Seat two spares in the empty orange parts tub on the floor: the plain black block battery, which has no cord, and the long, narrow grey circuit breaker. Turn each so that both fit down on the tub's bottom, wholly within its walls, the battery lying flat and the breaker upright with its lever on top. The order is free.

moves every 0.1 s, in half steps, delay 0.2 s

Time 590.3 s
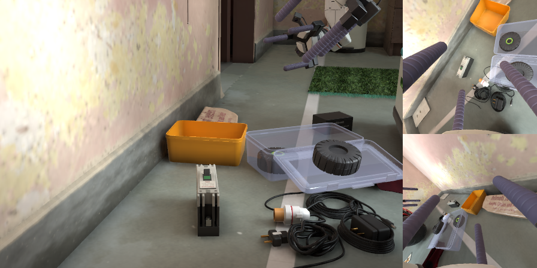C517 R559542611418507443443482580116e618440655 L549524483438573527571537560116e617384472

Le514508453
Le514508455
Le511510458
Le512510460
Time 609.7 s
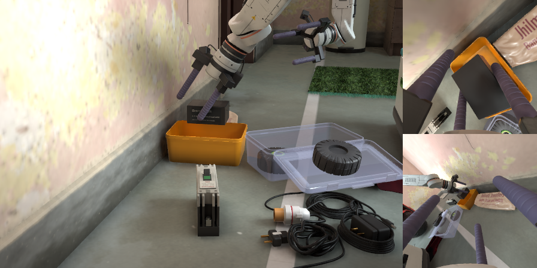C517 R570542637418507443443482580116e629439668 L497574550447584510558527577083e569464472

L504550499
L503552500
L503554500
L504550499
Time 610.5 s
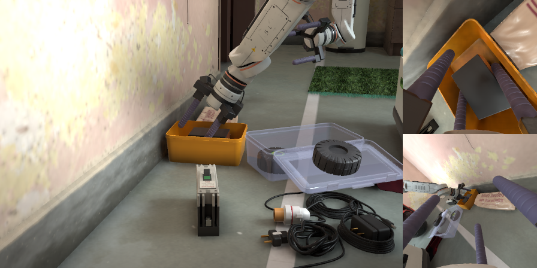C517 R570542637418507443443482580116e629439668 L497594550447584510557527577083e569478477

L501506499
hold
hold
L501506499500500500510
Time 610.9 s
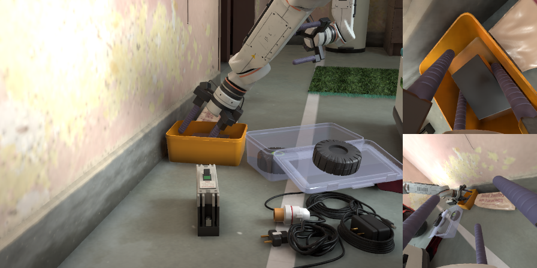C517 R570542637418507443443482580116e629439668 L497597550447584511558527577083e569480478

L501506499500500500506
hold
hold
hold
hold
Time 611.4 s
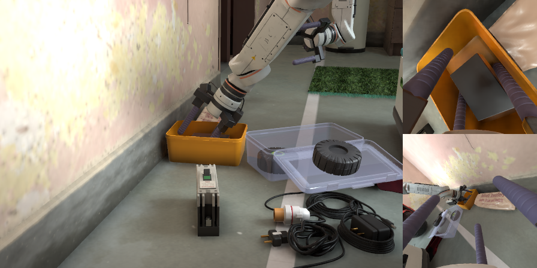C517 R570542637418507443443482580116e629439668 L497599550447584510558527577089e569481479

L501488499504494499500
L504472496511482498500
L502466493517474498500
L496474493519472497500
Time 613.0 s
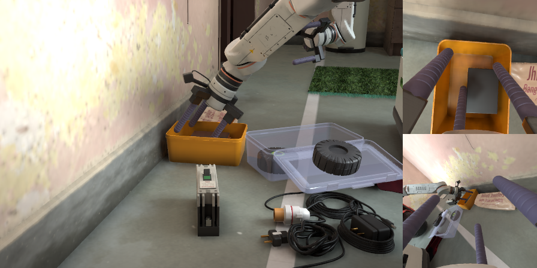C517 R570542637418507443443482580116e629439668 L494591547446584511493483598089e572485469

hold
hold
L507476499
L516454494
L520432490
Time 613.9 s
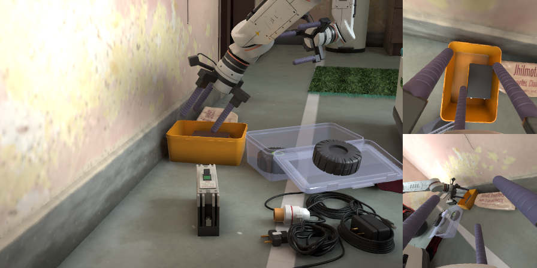C517 R570542637418507443443482580116e629439668 L499577545446583511490481598089e572478461

L505488415488472492500
L503498407486466491500
L504500405487466488500
L503500404487466488500
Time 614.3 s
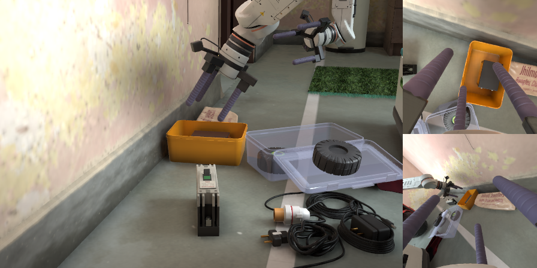C517 R570542637418507443443482580116e629439668 L501569532449586498475487596089e574470455

L503500404486466491500
L504500405486466491500
L504502408487466488500
L504500411487468488500
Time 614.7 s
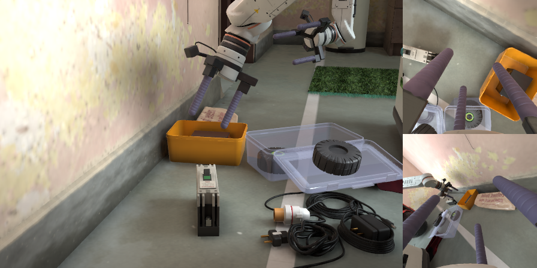C517 R570542637418507443443482580116e629439668 L502570511459589478451499587089e575467452

L505500412486468491500
L505502410486468491500
L507504408488468489500
L505504407488468489500
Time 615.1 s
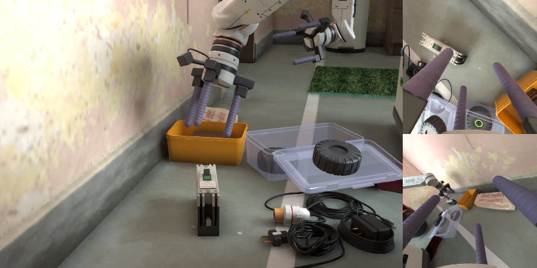C517 R570542637418507443443482580116e629439668 L503570491474588461431511571089e575466450

L505506407486468491500
L506506417488470492500
L505502434489476494500
L504500462493486495500
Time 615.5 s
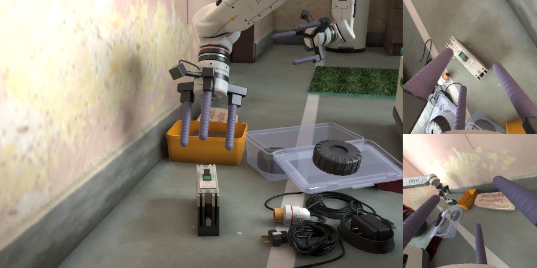C517 R570542637418507443443482580116e629439668 L504572470492585449417523551089e575467450

hold
hold
hold
L502518493
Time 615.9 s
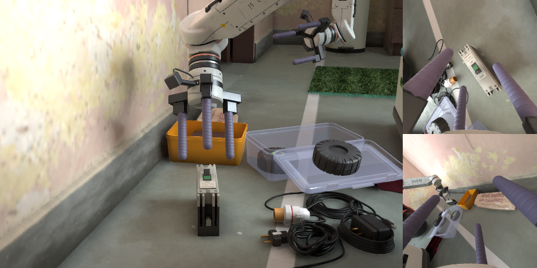C517 R570542637418507443443482580116e629439668 L504573461502583444412528539089e575469452

L503540489
L505546488
L503540489
L502536487501498501500
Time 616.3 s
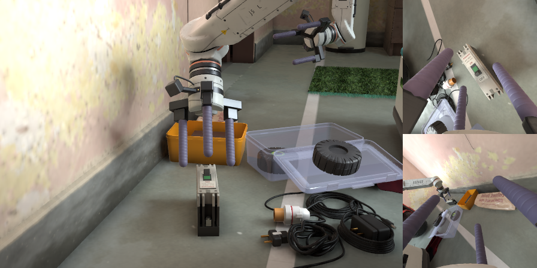C517 R570542637418507443443482580116e629439668 L505577459502583444412528539089e575471452

L500532492501500501460
L500518494500500500460
L501506499500500500460
L500500500500500500460
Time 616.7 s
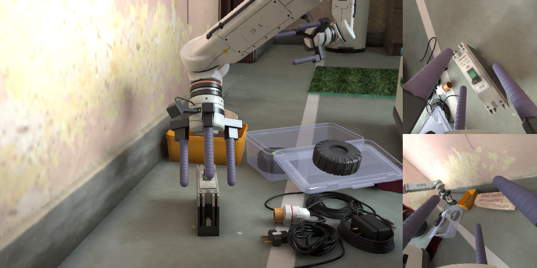C517 R570542637418507443443482580116e629439668 L505586457502583444412528539089e575477454

L500500500500500500460
L503500500500500500460
L503498500500500500490
L503498500500500500490
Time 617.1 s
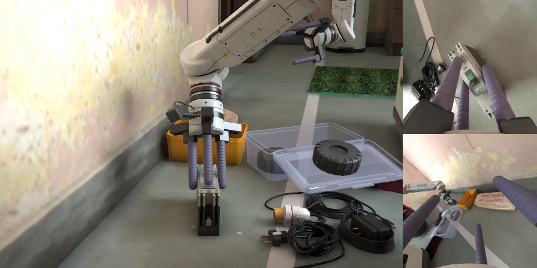C517 R570542637418507443443482580116e629439668 L505587457502583444412528539048e575478454

L501498499500500500490
hold
hold
L501478501500504500500
L500458503500508500500
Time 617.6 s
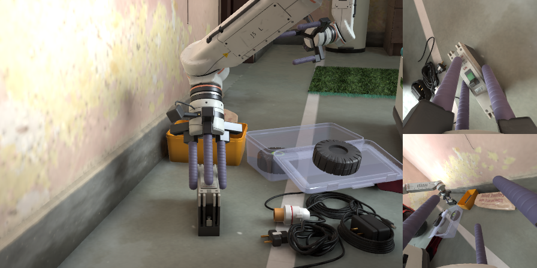C517 R570542637418507443443482580116e629439668 L505587457502583444412528539047e575478454

L494436505500520503500
L495430510500530500500
L495432515500534500500
L495442521500534500500
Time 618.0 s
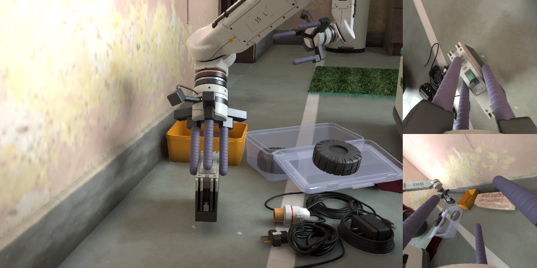C517 R570542637418507443443482580116e629439668 L505578458495583444417527549047e576472449

L494450527500534500500
L494456532500534500500e509478484
L493462541500534500500e506486489
L494468548500534500500
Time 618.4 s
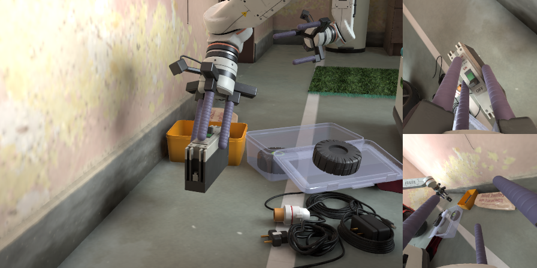C517 R570542637418507443443482580116e629439668 L503567463480583448433528569047e579462442

L495474555500534500500
L497482559500536500500
L493488565500536500500
L493490570500534500500
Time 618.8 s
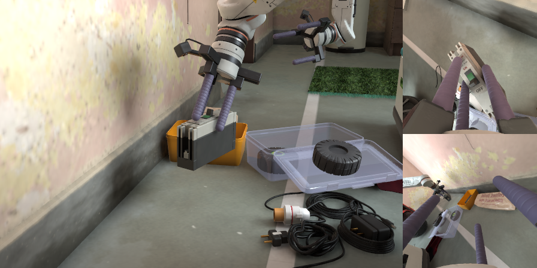C517 R570542637418507443443482580116e629439668 L502561474467583455454528585047e581458440

L494494572500534500500
L497494572500536500500
L497492572500536500500
L496492573500534500500
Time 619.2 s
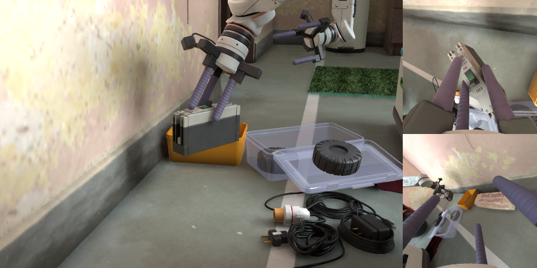C517 R570542637418507443443482580116e629439668 L501560489456583465479528594047e579457443

L496494571501534499500
L497496572501536499500
L497498572501536501500
L497498572501534501500
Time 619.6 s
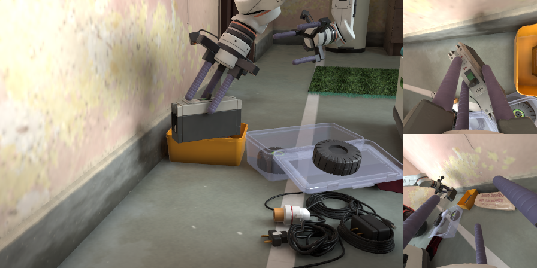C517 R570542637418507443443482580116e629439668 L500560506449583479506528596047e577457447

L499500571500534500500
L499500571500536500500
L499502571500536500500
L499502571500534500500
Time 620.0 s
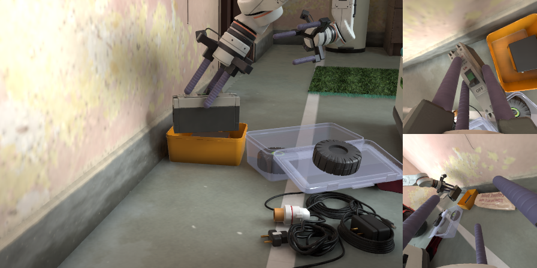C517 R570542637418507443443482580116e629439668 L499561522444583493531528591047e575457451

L499502562500530500500
L500500551501526501500
L501498531501516501500
L501498513500506500500
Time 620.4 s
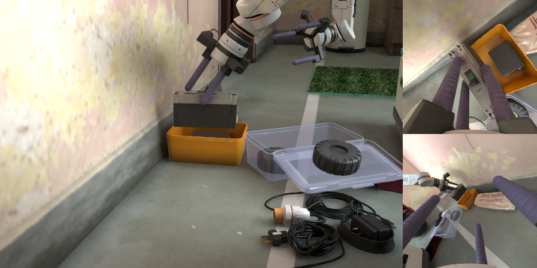C517 R570542637418507443443482580116e629439668 L499563537444583507553528580047e573459457

L500496503
L503494500501502499500
hold
hold
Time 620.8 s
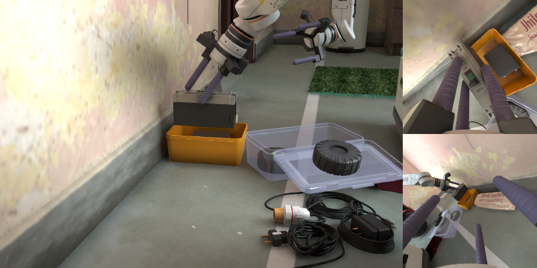C517 R570542637418507443443482580116e629439668 L499563540445583510557528577047e572460458

L503516500
L506538500
L507548499
L504544499
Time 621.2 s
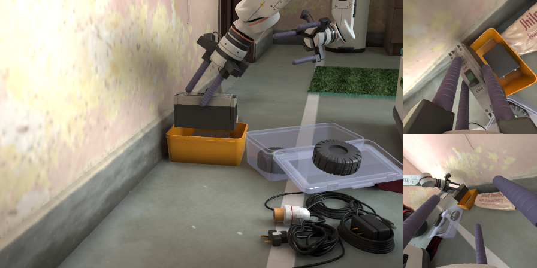C517 R570542637418507443443482580116e629439668 L499566540445583511558528577047e572460458

L504542502
L503538503
L502532506
L502526506e498530513
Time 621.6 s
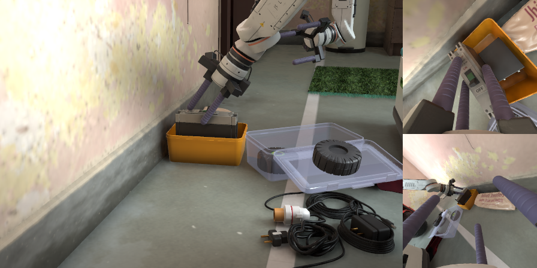C517 R570542637418507443443482580116e629439668 L500577540445583511557528577047e571467461

L502520506
L504518504
L503514503
L503514503
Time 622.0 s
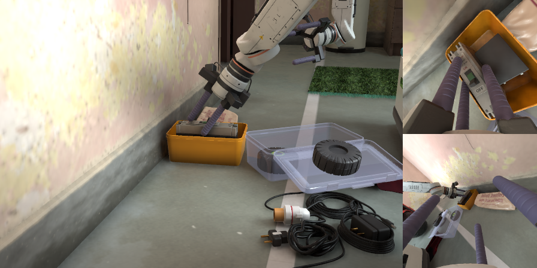C517 R570542637418507443443482580116e629439668 L500584541445583510557529577047e571473464

L503506503
hold
hold
L503504503501500499510
L503504503501500499504
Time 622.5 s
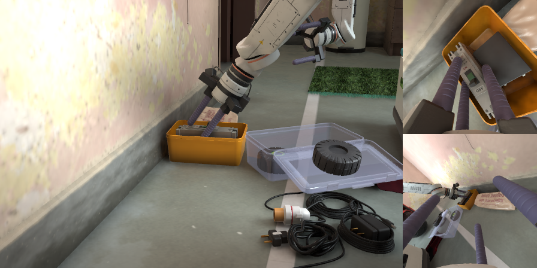C517 R570542637418507443443482580116e629439668 L500586541445583510557528577047e571475464

L506498500
L513486497500500500500
L518466500
L523452496
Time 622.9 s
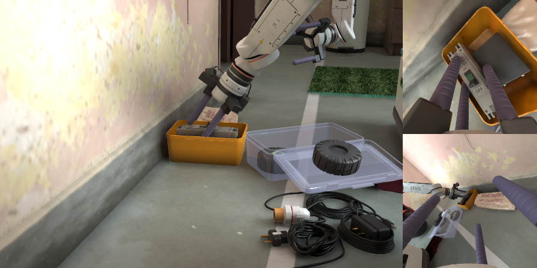C517 R570542637418507443443482580116e629439668 L500586541445583510557528577052e571475465

L532442493
L540430491
L549422489500500500540
L556418488500500500540
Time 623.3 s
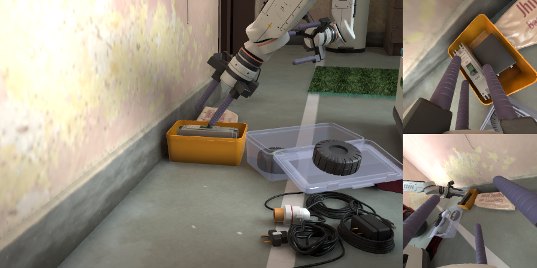C517 R570542637418507443443482580116e629439668 L506575541445583511557528577051e572468460

L553426488499500499540
L543440488499498499540
L527464492499498499526
L513486497
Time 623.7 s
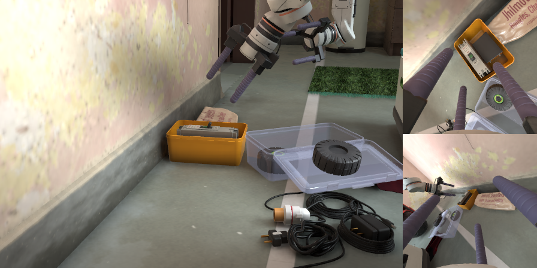C517 R570542637418507443443482580116e629439668 L517558538444582511557528577091e576456450

hold
L501498499
hold
L500498500
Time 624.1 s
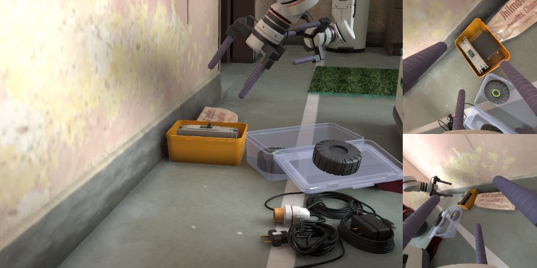C517 R570542637418507443443482580116e629439668 L520555538445583510557528577116e577453448

hold
hold
hold
hold
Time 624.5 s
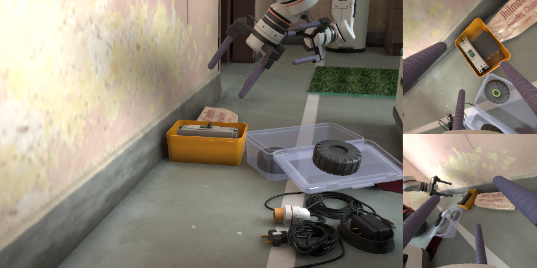C517 R570542637418507443443482580116e629439668 L520555538445583510557528577116e577453448

hold
hold
hold
hold
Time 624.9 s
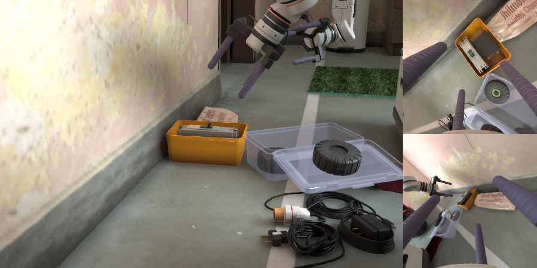C517 R570542637418507443443482580116e629439668 L520555538445583510557528577116e577453448

done
